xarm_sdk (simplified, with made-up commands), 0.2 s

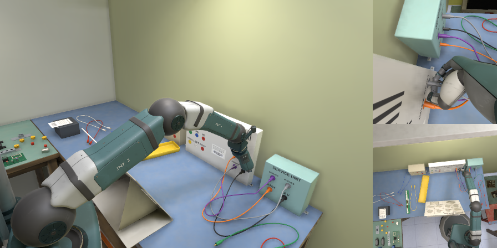R 782 250 122, 41 69 -59, 15 -70 -70, 3, tips 15 33 106, 19 57 109, 6 45 63. Base. Camera 156 -439 720, 39 81 -43, 91 -41 5
arm.set_servo_cartesian([781.6, 250.1, 122.2, -130.2, -23.1, -12.6])
arm.set_gripper_position(24)
arm.move_thumb(15.1, 33.1, 106.1)
arm.move_index(18.6, 56.9, 108.5)
arm.move_middle(6.2, 44.6, 63.0)
base.move(0.0, 0.0, 0.0)

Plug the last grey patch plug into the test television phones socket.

arm.set_servo_cartesian([771.1, 241.1, 126.8, -130.3, -23.1, -12.8])
arm.set_gripper_position(147)
arm.move_thumb(15.5, 23.5, 105.7)
arm.move_index(17.0, 68.5, 107.6)
arm.move_middle(6.2, 43.1, 69.0)
base.move(-0.3, 0.0, 0.0)
